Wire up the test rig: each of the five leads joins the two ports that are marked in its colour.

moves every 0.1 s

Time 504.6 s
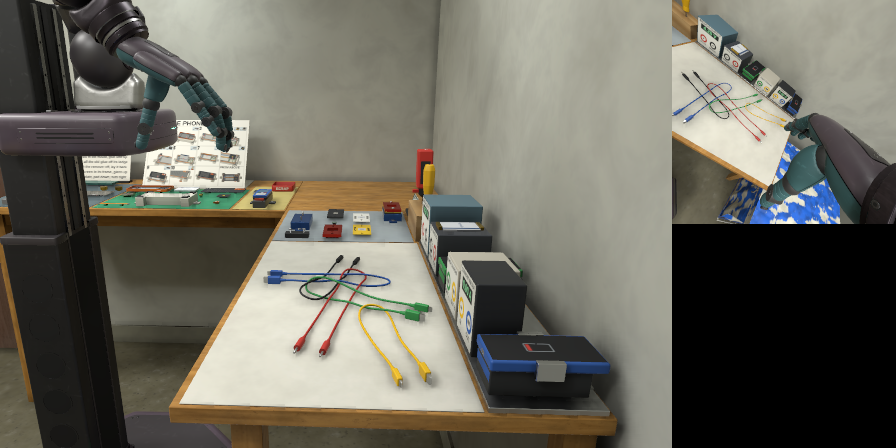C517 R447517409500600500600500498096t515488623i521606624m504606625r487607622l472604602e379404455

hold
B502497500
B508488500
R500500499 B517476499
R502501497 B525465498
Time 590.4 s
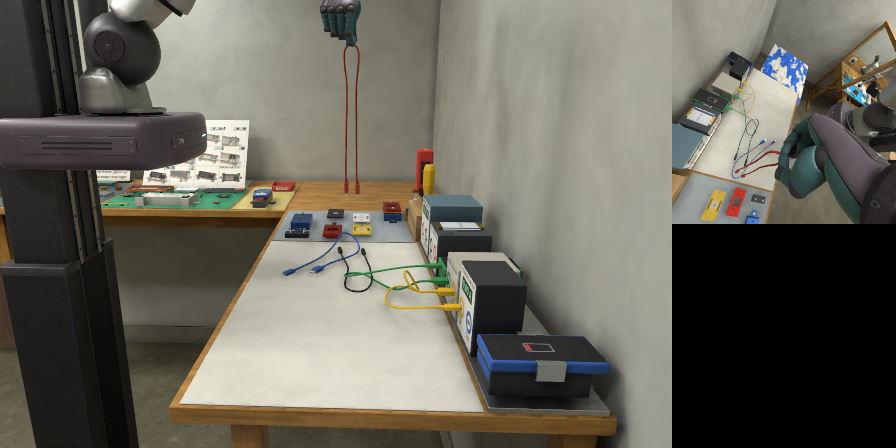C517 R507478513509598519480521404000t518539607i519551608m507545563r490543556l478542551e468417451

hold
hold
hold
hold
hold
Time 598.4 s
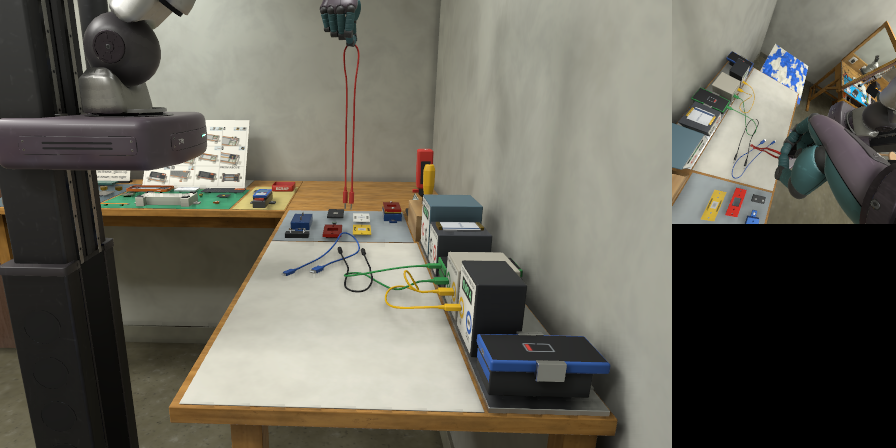C517 R507478513509598519480521404000t518539607i519551608m507545563r490543556l478542551e468417451

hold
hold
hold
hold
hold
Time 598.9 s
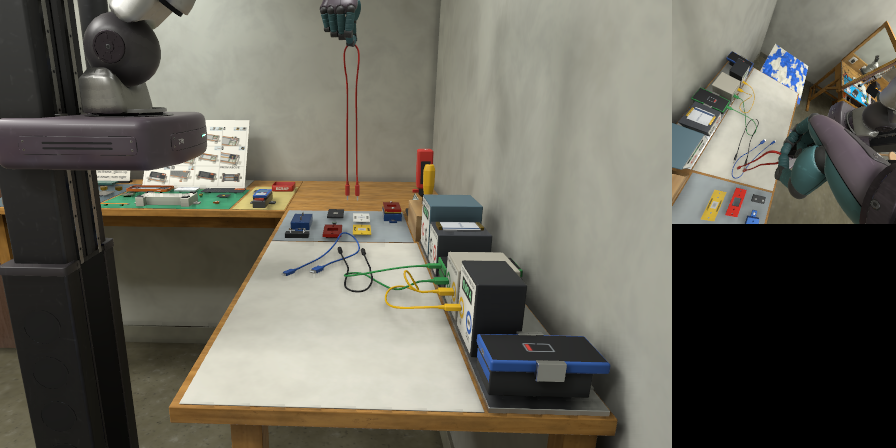C517 R507478513509598519480521404000t518539607i519551608m507545563r490543556l478542551e468417451

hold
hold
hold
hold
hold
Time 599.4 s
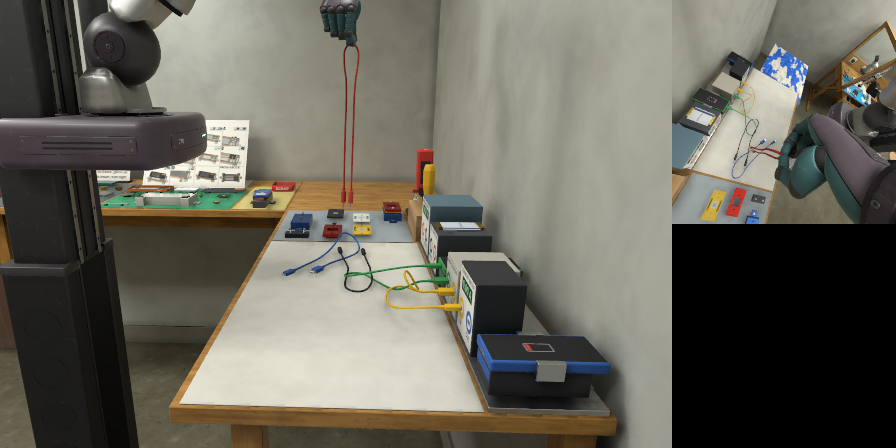C517 R507478513509598519480521404000t518539607i519551608m507545563r490543556l478542551e468417451

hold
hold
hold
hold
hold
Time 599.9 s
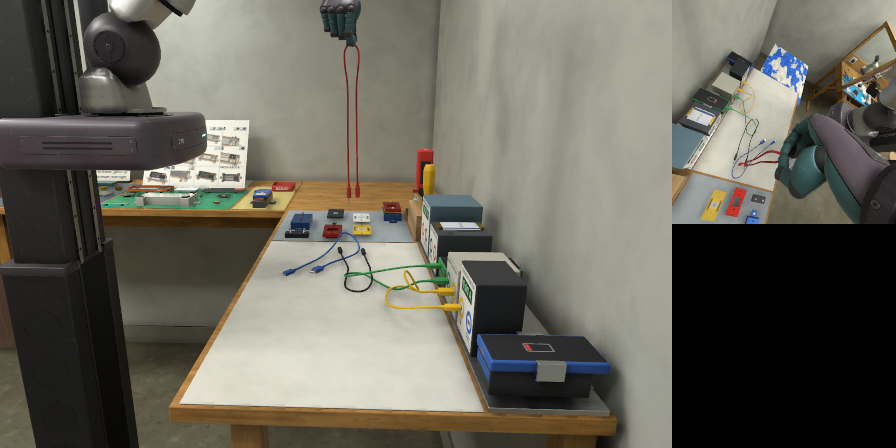C517 R507478513509598519480521404000t518539607i519551608m507545563r490543556l478542551e468417451

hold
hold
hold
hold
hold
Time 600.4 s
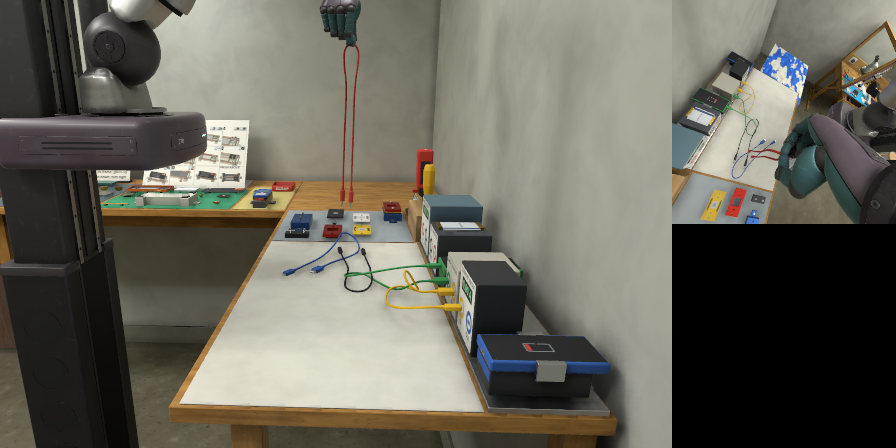C517 R507478513509598519480521404000t518539607i519551608m507545563r490543556l478542551e468417451

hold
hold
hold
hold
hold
